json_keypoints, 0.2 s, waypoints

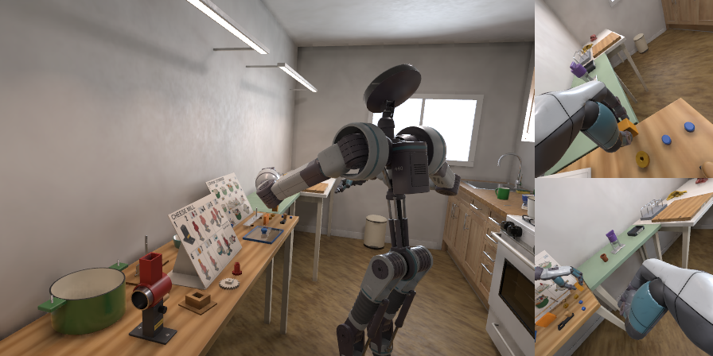R 656 -294 1025, 2 79 -61, 97 -16 -18, 0, tips 30 54 100, 26 59 153, 8 54 93. L 859 57 919, -1 1 -100, -68 73 1, 19, tips 22 -36 153, 30 -76 154, 6 -76 154. Base. Camera -937 1157 1453, 86 -49 -17, -49 -87 4
{"right": {"points": [653.8, -388.7, 1098.4, 645.9, -292.0, 1027.1, 665.3, -295.2, 1023.4], "thumb": [29.7, 53.7, 100.1], "index": [26.0, 59.0, 153.4], "middle": [8.2, 54.1, 92.6]}, "left": {"points": [860.1, 56.7, 1038.6, 845.8, 71.8, 918.8, 872.6, 42.9, 918.4], "thumb": [21.6, -36.4, 152.8], "index": [29.7, -76.4, 154.5], "middle": [5.5, -76.3, 154.5]}, "base": [0.0, 0.0, 0.000]}

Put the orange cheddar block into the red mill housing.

{"right": {"points": [653.5, -388.6, 1098.1, 645.6, -292.0, 1026.7, 665.0, -295.2, 1023.1], "thumb": [29.5, 54.9, 99.9], "index": [25.9, 60.2, 153.5], "middle": [8.6, 53.9, 92.9]}, "left": {"points": [859.2, 56.4, 1060.6, 849.4, 66.0, 940.7, 866.6, 47.8, 940.4], "thumb": [22.3, -44.8, 150.8], "index": [29.5, -70.8, 153.4], "middle": [6.3, -72.5, 153.4]}, "base": [0.2, -0.3, 0.000]}
